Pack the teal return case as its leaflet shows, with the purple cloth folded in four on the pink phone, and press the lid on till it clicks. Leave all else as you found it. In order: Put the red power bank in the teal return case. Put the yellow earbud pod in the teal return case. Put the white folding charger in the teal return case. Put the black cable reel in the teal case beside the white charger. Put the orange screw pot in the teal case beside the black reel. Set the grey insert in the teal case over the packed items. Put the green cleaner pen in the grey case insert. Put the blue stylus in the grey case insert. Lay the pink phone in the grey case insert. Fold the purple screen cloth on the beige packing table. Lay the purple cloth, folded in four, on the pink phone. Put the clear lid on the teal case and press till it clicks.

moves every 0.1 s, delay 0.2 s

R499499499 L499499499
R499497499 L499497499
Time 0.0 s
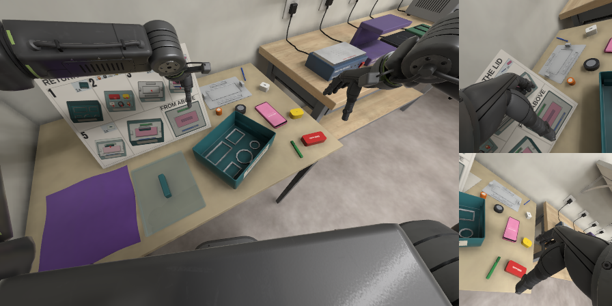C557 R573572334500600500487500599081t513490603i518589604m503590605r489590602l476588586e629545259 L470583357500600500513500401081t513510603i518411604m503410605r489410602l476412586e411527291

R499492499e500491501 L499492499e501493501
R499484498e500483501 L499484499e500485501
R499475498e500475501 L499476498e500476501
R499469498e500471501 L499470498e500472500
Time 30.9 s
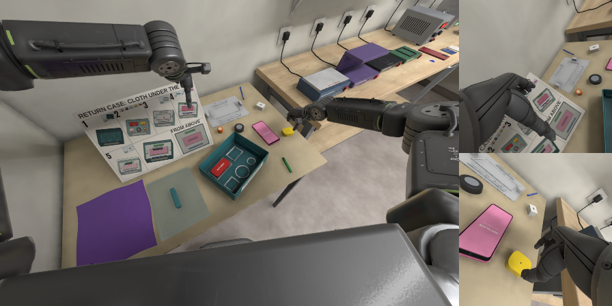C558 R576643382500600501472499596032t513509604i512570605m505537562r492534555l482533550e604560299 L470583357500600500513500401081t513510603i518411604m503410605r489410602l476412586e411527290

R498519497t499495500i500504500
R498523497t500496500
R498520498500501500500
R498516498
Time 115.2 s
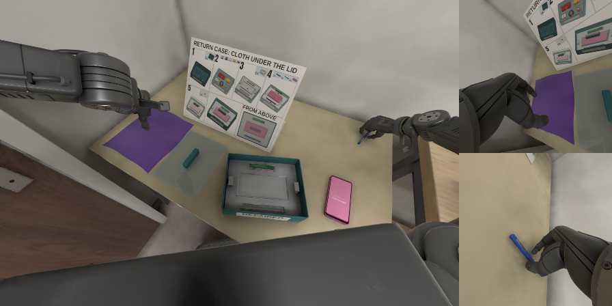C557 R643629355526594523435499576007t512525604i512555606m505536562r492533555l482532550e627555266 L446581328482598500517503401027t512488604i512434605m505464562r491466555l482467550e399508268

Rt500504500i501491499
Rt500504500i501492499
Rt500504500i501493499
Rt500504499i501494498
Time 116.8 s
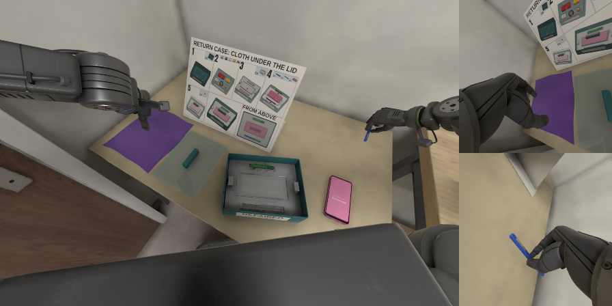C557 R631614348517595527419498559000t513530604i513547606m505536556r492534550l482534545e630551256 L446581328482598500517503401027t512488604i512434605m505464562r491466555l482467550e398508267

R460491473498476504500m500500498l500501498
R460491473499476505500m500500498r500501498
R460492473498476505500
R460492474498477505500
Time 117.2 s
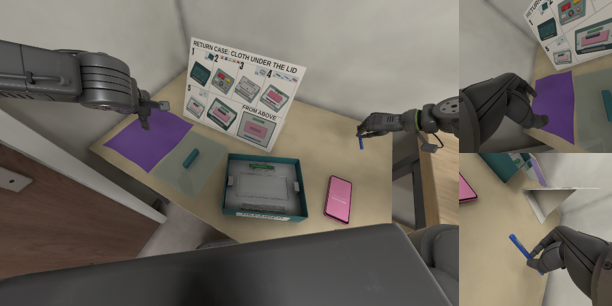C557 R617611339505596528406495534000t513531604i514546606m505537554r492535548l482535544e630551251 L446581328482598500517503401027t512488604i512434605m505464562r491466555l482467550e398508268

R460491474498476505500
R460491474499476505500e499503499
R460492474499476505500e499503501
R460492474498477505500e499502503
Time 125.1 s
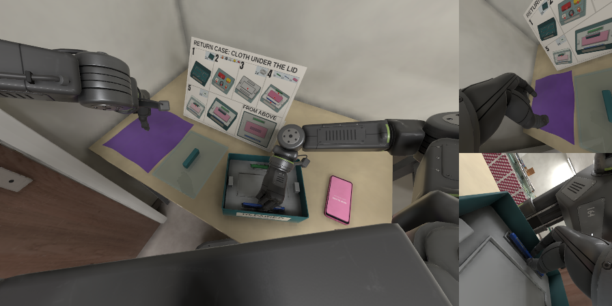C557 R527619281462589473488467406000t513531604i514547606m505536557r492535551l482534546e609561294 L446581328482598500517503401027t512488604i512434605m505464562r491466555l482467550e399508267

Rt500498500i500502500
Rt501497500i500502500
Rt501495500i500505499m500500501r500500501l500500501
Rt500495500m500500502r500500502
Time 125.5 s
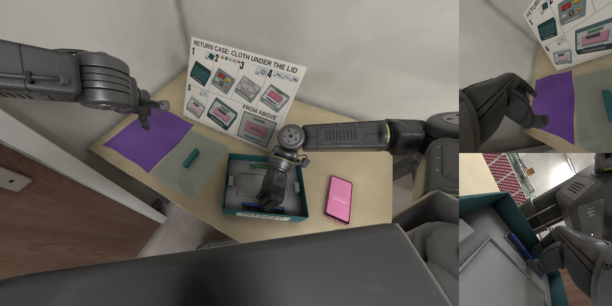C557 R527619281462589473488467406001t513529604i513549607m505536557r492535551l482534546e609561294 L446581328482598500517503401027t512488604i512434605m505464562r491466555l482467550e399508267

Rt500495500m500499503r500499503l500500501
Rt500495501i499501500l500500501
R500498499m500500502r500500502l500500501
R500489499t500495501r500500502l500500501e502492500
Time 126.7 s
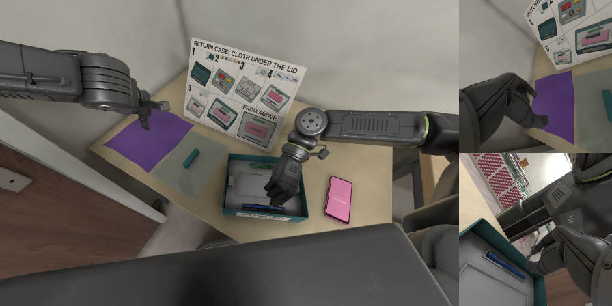C557 R532604281463590477475467409008t513525605i513553606m506536562r492534556l482533550e616555288 L446581328482598500517503401027t512488604i512434605m505464562r491466555l482467550e399508267

R527500502498522494500
R526500502498522493500
R526500502498521493500
R526500502498521493500
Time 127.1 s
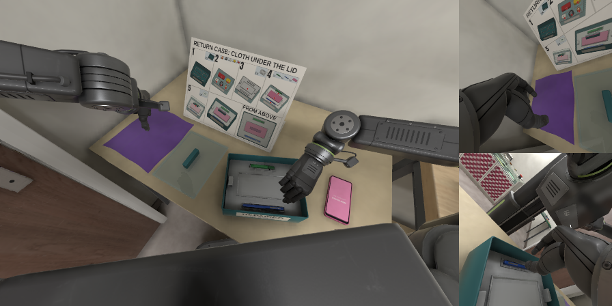C557 R542604283464592485449468420007t513525605i513553606m506536562r492534556l482533550e625553272 L446581328482598500517503401027t512488604i512434605m505464562r491466555l482467550e398508268

R527500502498522494500
R527500502498522493500
R527500502498522493500e504498458
R526500503498522493500e501500460
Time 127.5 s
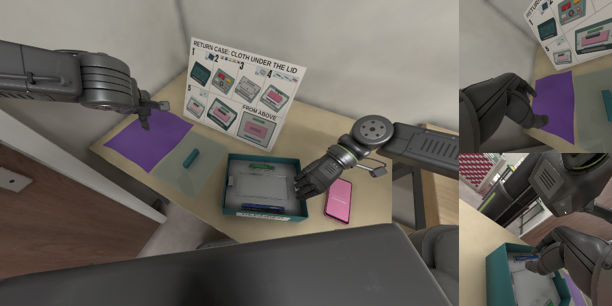C557 R551604284469595492427471438007t513525605i513553606m506536562r492534556l482533550e630552256 L446581328482598500517503401027t512488604i512434605m505464562r491466555l482467550e398508268

R526500503498522494500e500501461
R526500503498522494500
R526500502498521493500
R526500502498521493500
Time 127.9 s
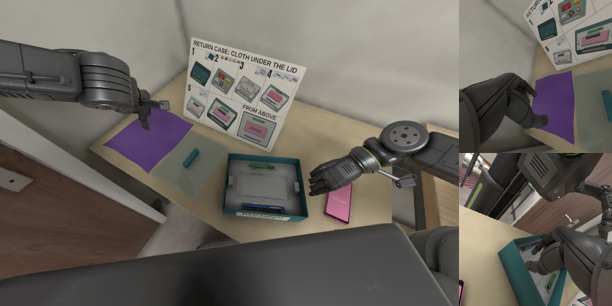C557 R561604286475597497411476461007t513525605i513553606m506536562r492534556l482533550e631551241 L446581328482598500517503401027t512488604i512434605m505464562r491466555l482467550e398508268

R526501503498522493500
R526502503498522494500
R526504502498522493500
R526506502498522493500
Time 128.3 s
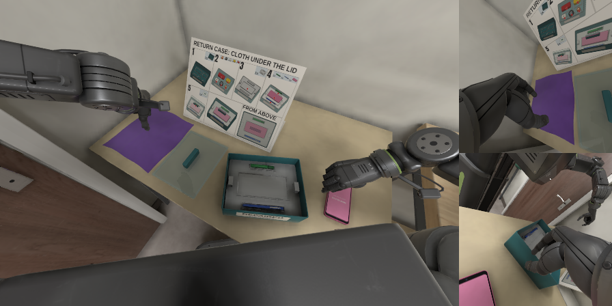C557 R571605287482598500402482487007t513525605i513553606m506536562r492534556l482533550e630550228 L446581328482598500517503401027t512488604i512434605m505464562r491466555l482467550e398508268

R526509503498522493500
R526510503498521494500e494499483
R526511503498521493500
R525511503498522493500
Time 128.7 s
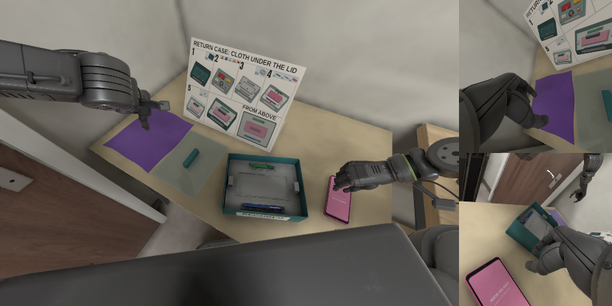C557 R581608289490600501402490515007t513525605i513553606m506536562r492534556l482533550e628548220 L446581328482598500517503401027t512488604i512434605m505464562r491466555l482467550e398508268

R523513502498521493500
R517519501499515495500
R511523500500509497500
R505519500
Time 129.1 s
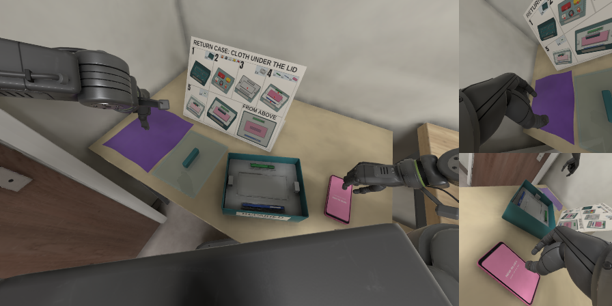C557 R590612290498600500408499540007t513525605i513553606m506536562r492534556l482533550e626546215 L446581328482598500517503402027t512488604i512434605m505464562r491466555l482467550e398508268

R502511500
hold
hold
hold
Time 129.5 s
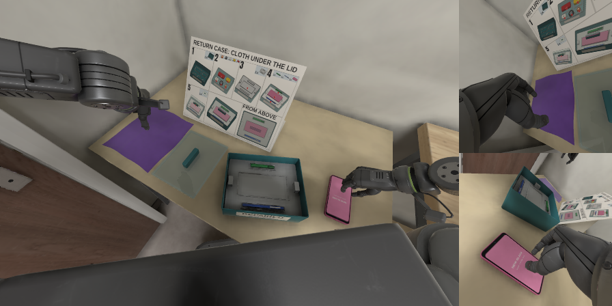C557 R592618290500600500410500544007t513525605i513553606m506536562r492534556l482533550e626546215 L446581328482598500517503401027t512488604i512434605m505464562r491466555l482467550e398508268

hold
R499500499
Rt500499500i500502500m500500501
Rt500492501i500510502m499501510
Rt499479501i502522501m498510527
Rt500470499i504527499m498531538
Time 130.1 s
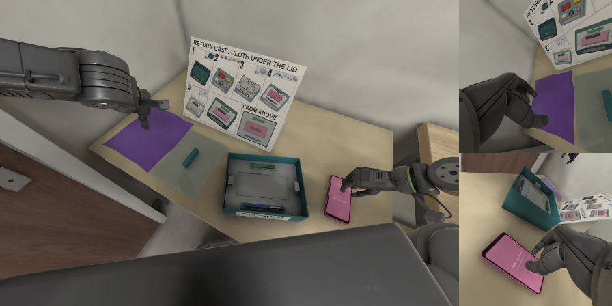C557 R592618290500600500410500544009t513524605i513555606m506536563r492534556l482533550e626546215 L446581328482598500517503401027t512488604i512434605m505464562r491466555l482467550e398508268

Rt500473497i507524497m500548530
Rm502538514
Rm502524502
hold
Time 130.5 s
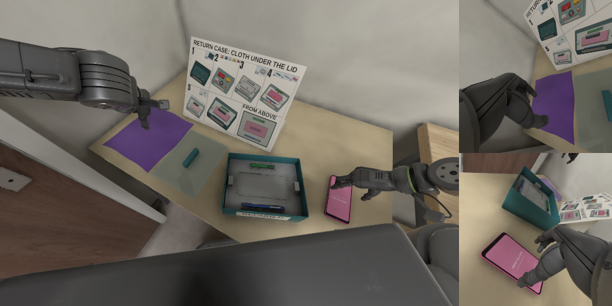C557 R592618290500600500410500544074t512494604i518586605m504574605r492534556l482533550e626546215 L446581328482598500517503401027t512488604i512434605m505464562r491466555l482467550e398508268

Ri500501500m500505500
Rm500502500
hold
hold
R499505499
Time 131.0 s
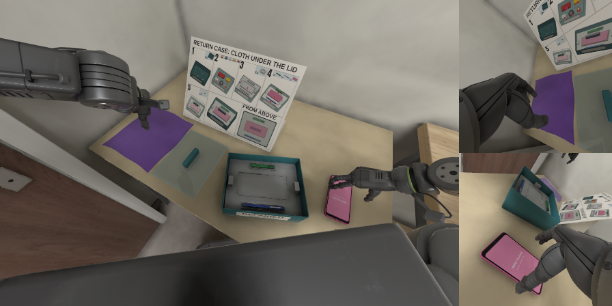C557 R592618290500600500410500544081t512490603i520589604m505590605r492534556l482533550e626546215 L446581328482598500517503401027t512488604i512434605m505464562r491466555l482467550e398508268

R498516499
R498522499
R499521499500499500500
R499517499
R499515498
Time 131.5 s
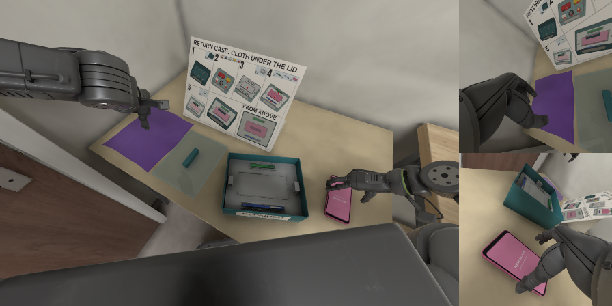C557 R592623290500600500410500544081t512489603i520589604m505590605r492534556l482533550e627546218 L446581328482598500517503401027t512488604i512434605m505464562r491466555l482467550e398508268

R499511498
hold
hold
hold
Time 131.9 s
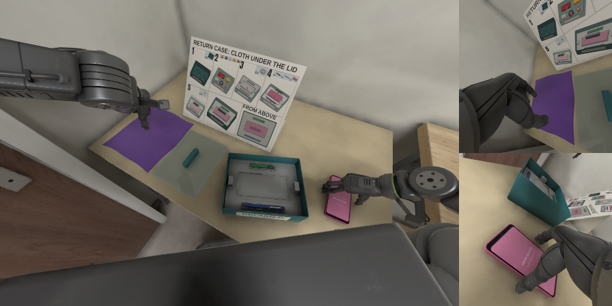C557 R592629290500600500410500543081t512489603i520589604m505590605r492534556l482533550e628547220 L446581328482598500517503401027t512488604i512434605m505464562r491466555l482467550e398508268

Rt500508502i500497501m500497500
Rt500510502i500495501m500495500
hold
Rt500505500i500495500m500495500
Rt500498500i500495500m500495500
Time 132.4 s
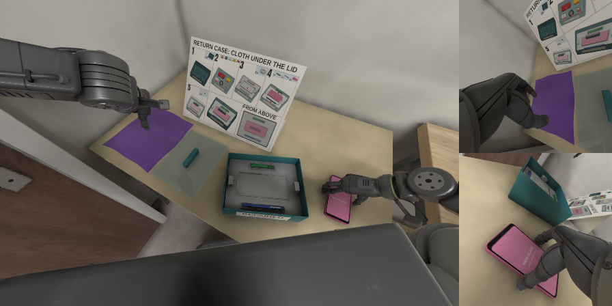C557 R592629290500600500410500543079t512495605i520586605m505587605r492534556l482533550e628547221 L446581328482598500517503401027t512488604i512434605m505464562r491466555l482467550e398508268

Ri500496500m500495500
Ri500501500m500495500
Ri500502500m500495500
Rt500499500m500495500
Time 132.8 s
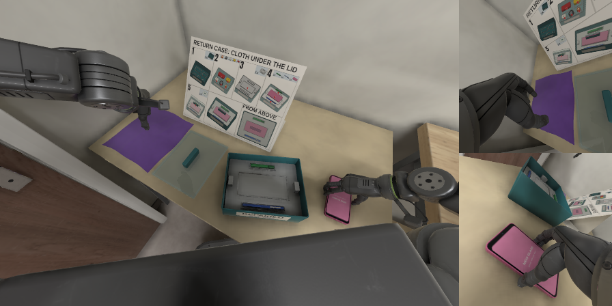C557 R592629290500600500410500543072t513497605i520580605m505581605r492534556l482533550e628547221 L446581328482598500517503401027t512488604i512434605m505464562r491466555l482467550e398508268

Rt500503501i500498500m500498500
Rt500513502i500493501m500495500r500500498l500500499
Rt501523501i500489501m500491499l500500498
R500497499t501523501i499490501m500489499r500500497
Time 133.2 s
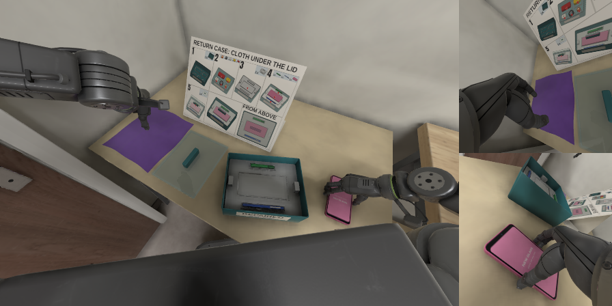C557 R592629290500600500410500543072t513495605i520581605m505577605r492534556l482533550e628547221 L446581328482598500517503401027t512488604i512434605m505464562r491466555l482467550e398508268

R500488500t500521500i499490500m500487498l500500498
R499476500r500500498l500500498
R496463499500499500500m500487499r500500498e495496485
R493455499500496500500t500522500i500491501m500488499r500500498l501501498e495496487
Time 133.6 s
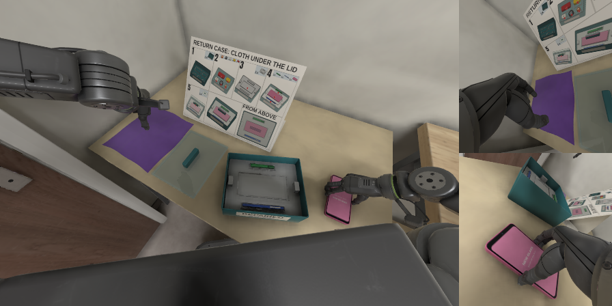C557 R592628290500600500410500543066t513499606i519578606m505578605r492534553l482533548e628547220 L446581328482598500517503401027t512488604i512434605m505464562r491466555l482467550e398508268

R486456500500489500500e499498496
R480462501500482500500r500500498l500500498e503500508
R476468503500478500500e506502519
R475473503500477500500e507503525
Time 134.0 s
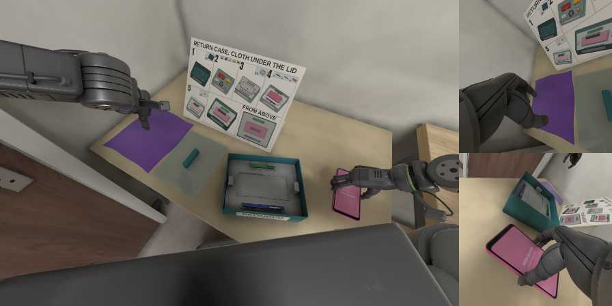C557 R590615290500600500408500539066t513499605i520578606m505577605r492534551l483534545e626547216 L446581328482598500517503401027t512488604i512434605m505464562r491466555l482467550e399508268

R474481502500478500500r500501498l500501499e507505529
R474489501500478500500
R474496501500478501500
R474498502500478501500
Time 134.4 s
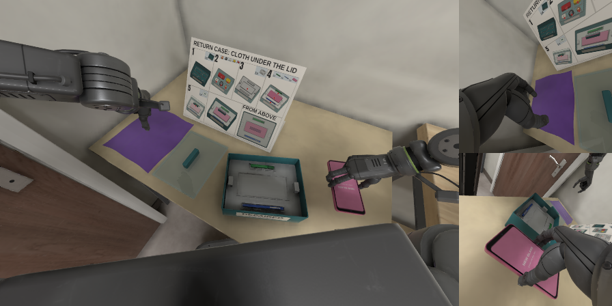C557 R581605291501600500401501512066t513499605i520578606m505577605r492534549l482534544e629547223 L446581328482598500517503401027t512488604i512434605m505464562r491466555l482467550e398508268

R474499502500478500500r499501499
R474499502500477500500
R474499502500477500500
R474499502500478501500
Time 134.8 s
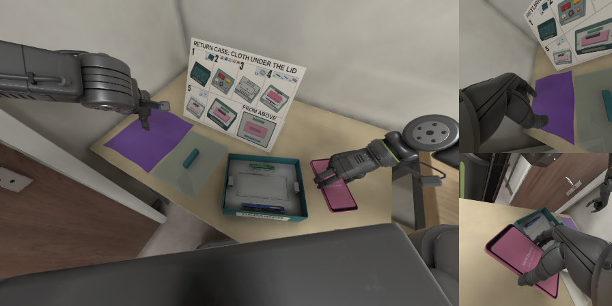C557 R572604292500600500401500485066t513499605i520578606m505577605r492535547l482535543e631549236 L446581328482598500517503401027t512488604i512434605m505464562r491466555l482467550e398508268

R474499502500478500500
R474499502500478500500
R474498502500478500500
R474498502500478501500
